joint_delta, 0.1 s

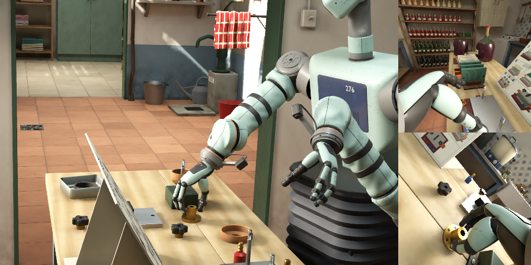R joints 61 14 -42 86 48 -115 102, 581 -3 30, 0 1 -100, 99 -15 0, 30, tips 13 16 105, 18 59 106, 4 57 105. L joints 39 33 4 119 43 -135 150, 574 376 191, 71 -7 -70, -10 -100 0, 81, tips 13 10 103, 18 -89 104, 3 -90 105. Torso joints 182. Base. Camera 1382 1291 571, -52 -83 -23, -85 52 5

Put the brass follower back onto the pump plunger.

R500500500500500500500491t500505500i500494500m500495500 Lt500500500i500500500m500500500 B500500500
